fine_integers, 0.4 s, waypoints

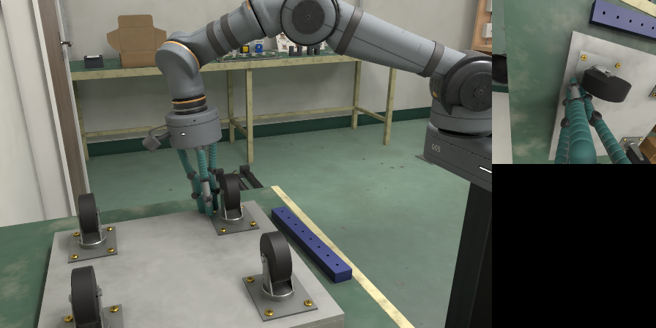R 610 -122 825, -10 7 -99, -83 54 12, 14. Base. Camera 754 651 1215, -26 -90 -36, -96 29 -2
60962,-12244,82526,14731,-27049,-1672,1433,0,0,0

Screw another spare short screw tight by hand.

60989,-12409,82528,12321,-28322,-1726,2954,4,-9,-5
